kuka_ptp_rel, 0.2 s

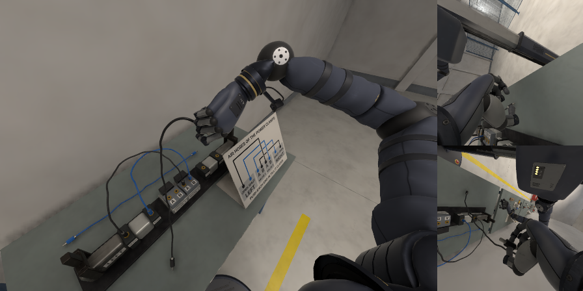R joints 89 54 -70 114 -46 63 56, 436 -53 496, 47 72 -51, -88 41 -23, 2, tips 18 34 106, 19 58 108, 7 45 63, -10 43 56, -22 41 51. L joints -20 110 -54 124 -9 37 -12, 161 322 157, 29 -34 -89, 55 82 -14, 16, tips 17 -25 106, 17 -69 107, 7 -44 74, -10 -40 66, -21 -39 59. Torso joints 882. Base. Camera 128 -22 746, 68 -19 -71, -27 -96 0

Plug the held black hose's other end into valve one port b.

R: PTP_REL {A1 -5.41, A2 2.79, A3 0.30, A4 -0.17, A5 -1.97, A6 -6.90, A7 -4.91}
R: GRIP(0.0)
L: PTP_REL {A1 -0.17, A2 -0.22, A3 0.22, A4 -0.14, A5 -0.18, A6 -0.06, A7 0.19}
L: GRIP(16.5)
